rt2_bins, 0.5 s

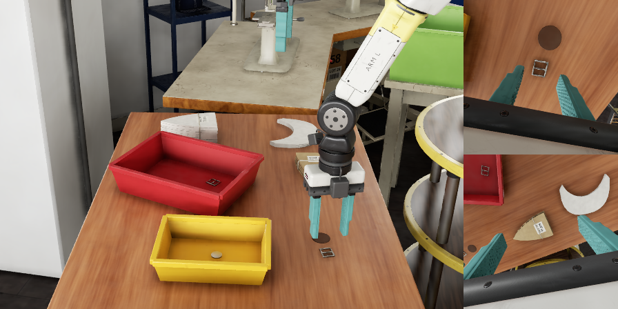R 630 -56 334, 0 0 -100, 0 -100 0, 110. L 474 345 59, 0 0 -100, -94 -35 0, 52. Camera 464 1446 777, 17 -88 -45, -98 -20 1

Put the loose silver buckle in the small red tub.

0 128 128 128 128 128 128 0 128 130 109 128 128 128 134
